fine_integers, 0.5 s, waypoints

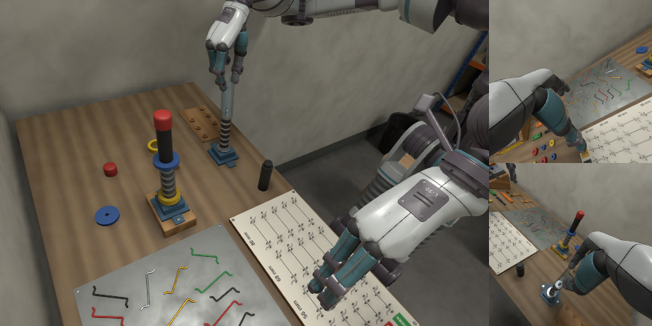R 488 -363 250, -5 13 -99, 94 34 0, 13, tips 21 35 153, 23 82 155, 9 56 78. L 584 143 256, 0 0 -100, -100 0 0, 119, tips 21 13 152, 30 -130 154, 6 -130 154. Base. Camera 874 216 644, -46 -56 -69, -83 55 11
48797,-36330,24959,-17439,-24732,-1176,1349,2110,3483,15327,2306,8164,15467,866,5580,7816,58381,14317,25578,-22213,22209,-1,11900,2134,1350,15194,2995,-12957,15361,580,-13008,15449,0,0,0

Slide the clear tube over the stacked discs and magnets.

48810,-36340,22256,-17442,-24731,-1171,0,2410,4783,14927,2489,6789,15068,866,5584,7807,58395,14326,25568,-22216,22204,-1,11900,2133,1349,15194,2995,-12957,15361,580,-13008,15449,-4,-8,0
